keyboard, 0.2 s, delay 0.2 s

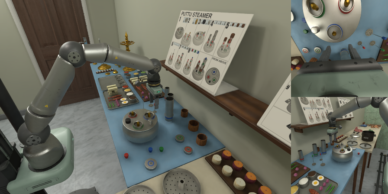R 30 502 742, 0 100 0, -36 0 93, 58. Base. Camera 1510, -2 52 85, 100 4 0

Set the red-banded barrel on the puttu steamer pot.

> d11 f1 w46 i2 q2 l6 x1
